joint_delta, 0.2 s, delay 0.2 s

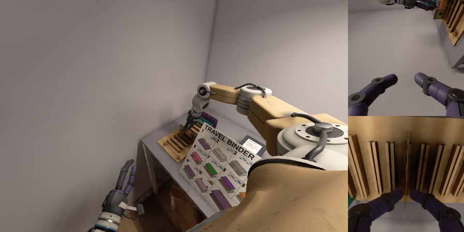R joints 64 56 -73 61 -64 -10 -1, 470 -508 89, 26 1 -97, 0 100 1, 9, tips 0 -13 146, 0 13 147. L joints 33 14 -97 102 43 -17 26, 369 -105 229, 66 -75 0, 0 0 -100, 24, tips 0 20 146, 0 -20 146. Torso joints 697. Base. Head -40 39. Camera 81 -58 668, 59 -50 -63, -65 -76 0

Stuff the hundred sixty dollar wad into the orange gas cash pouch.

R483489496480525503488491t500508500i500491500 L500500500500500500500501t500500500i500500500 B500500500 E501500
